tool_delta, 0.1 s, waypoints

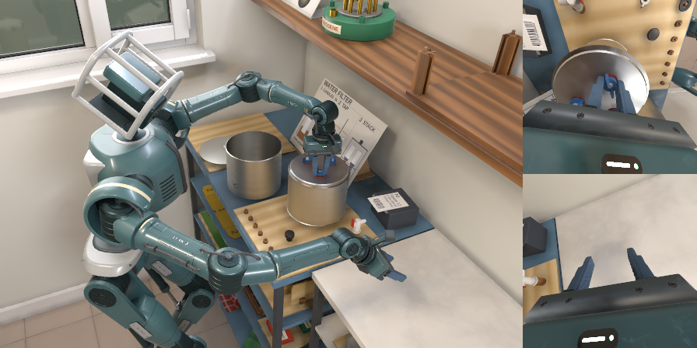R 360 974 909, 74 64 21, 27 0 -96, 60. L 188 900 1255, 0 100 1, -99 0 -11, 22. Base. Camera 1108, 0 59 81, 100 0 0

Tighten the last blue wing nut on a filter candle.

R500500501500500500500 L500500499500500587491 B500500500
